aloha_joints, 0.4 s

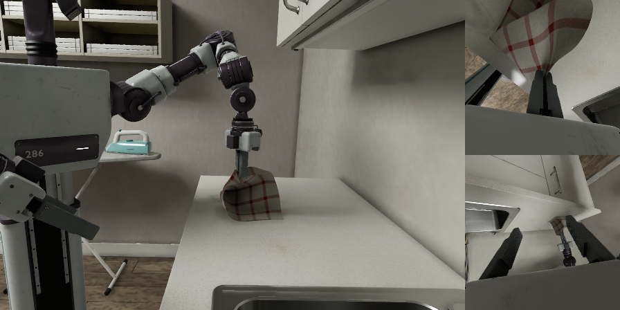R joints 105 57 -105 126 -34 19 79, 424 -70 161, 0 76 -64, -100 0 0, 85. L joints -14 121 7 130 -61 17 42, 349 406 125, 4 -2 -100, 99 -14 4, 3. Torso joints 745. Camera 920 -232 376, -68 71 -21, 72 70 3
[-0.236, 2.119, 0.114, 2.263, -1.059, 0.292, 0.733, 0.02, 1.825, 0.987, -1.841, 2.198, -0.588, 0.332, 1.387, 0.81, 0.745]

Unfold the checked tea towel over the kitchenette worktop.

[-0.179, 2.265, 0.280, 2.268, -1.030, 0.514, 0.855, 0.00, 1.804, 0.963, -1.842, 2.189, -0.577, 0.308, 1.384, 0.81, 0.745]
